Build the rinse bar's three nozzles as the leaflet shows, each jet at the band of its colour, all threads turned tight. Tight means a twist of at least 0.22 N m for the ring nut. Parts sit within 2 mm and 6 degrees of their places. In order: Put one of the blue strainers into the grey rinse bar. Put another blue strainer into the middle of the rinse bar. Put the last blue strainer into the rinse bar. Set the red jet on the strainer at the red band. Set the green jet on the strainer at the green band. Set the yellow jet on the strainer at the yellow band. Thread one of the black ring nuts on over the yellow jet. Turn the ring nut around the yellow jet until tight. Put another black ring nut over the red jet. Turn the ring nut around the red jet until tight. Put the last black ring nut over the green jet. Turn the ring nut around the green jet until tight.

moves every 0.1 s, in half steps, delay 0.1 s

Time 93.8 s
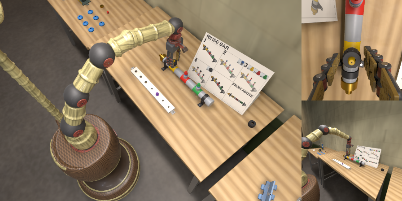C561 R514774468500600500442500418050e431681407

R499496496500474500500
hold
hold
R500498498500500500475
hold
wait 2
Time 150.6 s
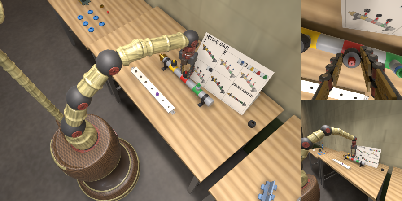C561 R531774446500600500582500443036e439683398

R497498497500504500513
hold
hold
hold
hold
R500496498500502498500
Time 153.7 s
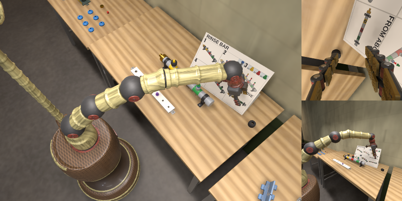C561 R598760387540591505534480592056e466702373

R556572449483470485500
R550580456481470486500
R544582460479470486500
R538574467481470488500
R522558479486478493500
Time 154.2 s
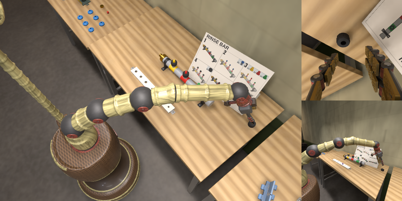C561 R611778375549587502508493599056e472712369

R508542490491488496500
R500518500
R497504503
hold
hold
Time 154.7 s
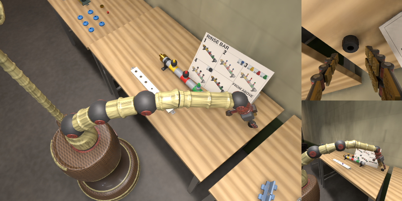C561 R615788372552586501497500600056e474717368

hold
hold
R494494501
R492494502
hold
hold
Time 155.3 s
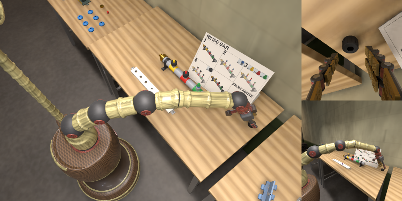C561 R615788372552586501497500600056e474717368

hold
R497514497
R497530495
R497536497
R498526498
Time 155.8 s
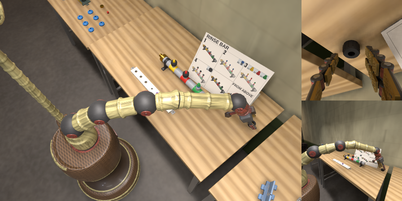C561 R615793371551586501497500600056e475718368

R496510501
hold
hold
R496496499500500500469
R496498501
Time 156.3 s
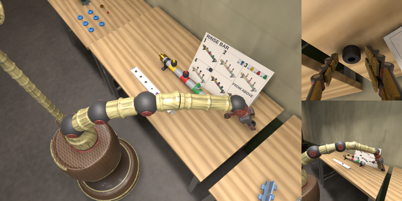C561 R615795371552586501497500600056e475719368

hold
R496496501
hold
hold
hold
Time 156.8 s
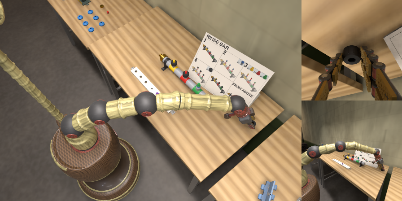C561 R615795371551586501497500600037e475719368

hold
hold
hold
hold
hold
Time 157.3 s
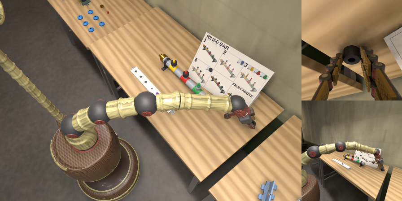C561 R615795371551586501497500600036e475719368

R494472501
R487448507
R466430522500498500500
R443432539500494500500
R427436553500492500500
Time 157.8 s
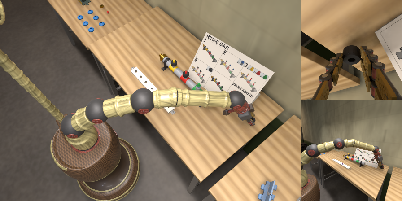C561 R609784376552585502495500600036e468708369

R419446559500492502500
R419452559500492502500
R419454559500492502500
R419452559500492502500
R417450559500490502500
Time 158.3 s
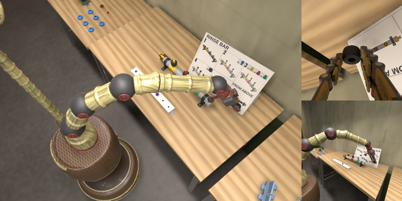C561 R588772391552585506488500599036e450688374

R417450559500490502500
R419452559500490502500
R417456561500490502500
R416462563500488502500
R414468564500488502500
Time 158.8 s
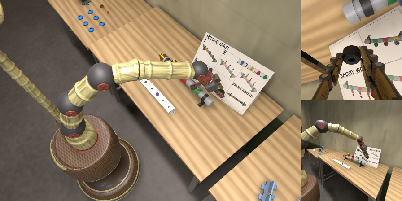C561 R569761405551585510480500598036e435677377

R413476562500488502500
R417484561500488502500
R426492555500488502500
R443496541500490502500
R461498527500492502500
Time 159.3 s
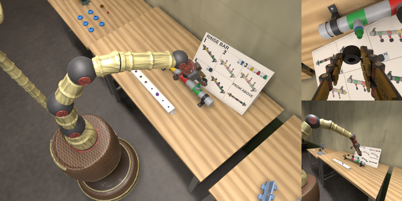C561 R547757422549585516469500595036e417668379

R480498512
R493498506
hold
hold
hold
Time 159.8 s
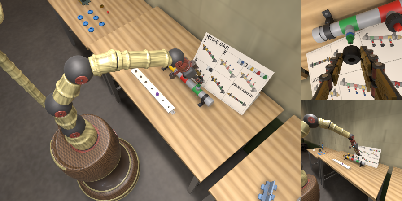C561 R545757424548586517467500595036e416668379

hold
R499496496
hold
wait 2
R500514498
R500532498
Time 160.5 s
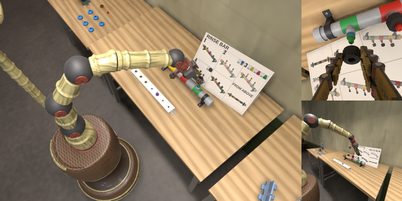C561 R545757423549586517467500595036e416668379

R500540498
R498534498
R498532498
R498534498
R498528498
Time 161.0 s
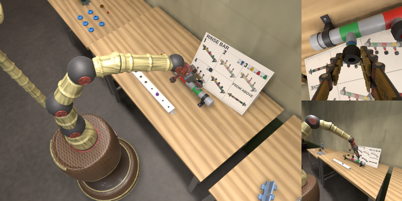C561 R545767423548586517467500595036e418670380

R498518498
R498506498
hold
hold
hold
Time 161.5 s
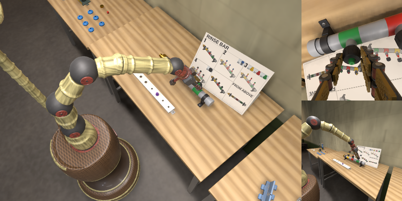C561 R545772423549586517467500595036e420671380

R498496498500500500514
hold
hold
hold
hold
hold
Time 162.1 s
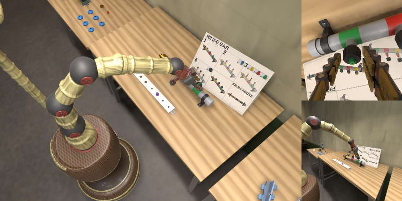C561 R545772423549586517467500595049e420671380

hold
hold
R500498500498500502500
R500498500496500511500
R502498502492500520500
R504498501489500527500
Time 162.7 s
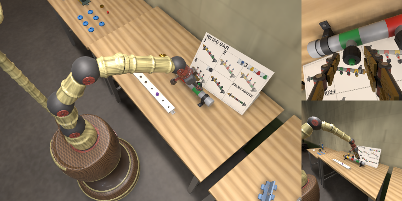C561 R545772423542590514467500595050e423672381

R504500501488500531500
R504500501489500535500
R504498501489500535500
R504498501489500533500
R502498500490500529500
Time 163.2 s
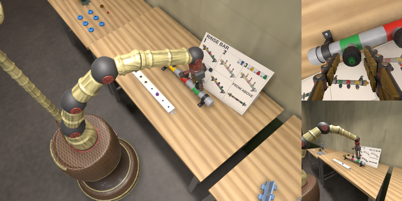C561 R547773424515599506467500594050e437679386

R500498500491500524500
R498496500493502516500
hold
hold
hold
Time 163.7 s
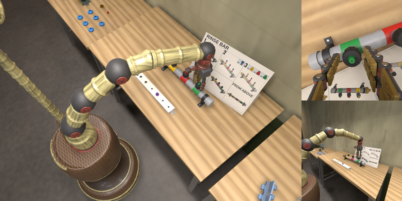C561 R547773424500600500468500595050e448688390

R498498500502500500475
hold
hold
R498496498
hold
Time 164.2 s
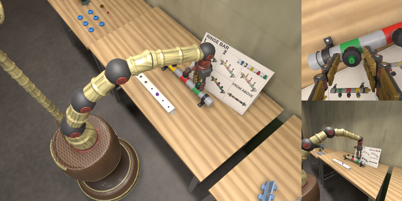C561 R548773424500600500468500595046e448688390

hold
hold
hold
hold
hold
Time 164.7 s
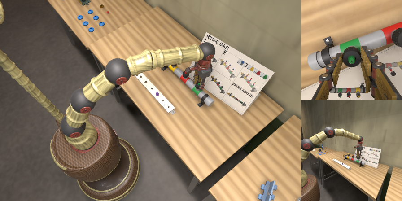C561 R547773424500600501468500595036e448688390

R498496498498524500500
R498498498498568500500
R498500498500602500500
R498500498500612500500
R498500500500614500500
